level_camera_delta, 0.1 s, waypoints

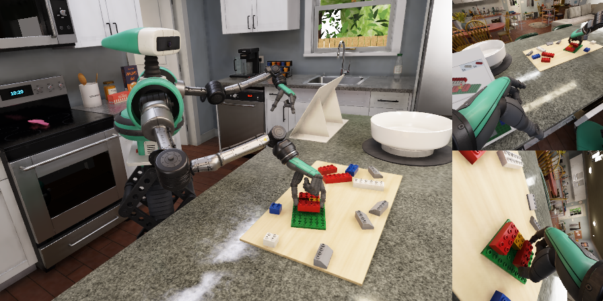R 210 504 816, -13 88 -45, 97 1 -26, 36, tips 12 15 124, 13 86 125, 6 45 63, -10 43 56, -22 42 51. L 247 386 1473, -32 87 -38, -75 1 66, 72, tips 15 12 123, 16 -106 124, 6 -43 75, -10 -40 67, -21 -39 59. Base. Camera 1468, -3 36 93, 100 7 0

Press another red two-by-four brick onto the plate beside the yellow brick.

R501507503500500500485t504542486i507452487m500500500r500500500l500500500 L500500500500500500499t500500500i500500500m500500500r500500500l499500500 B500500500
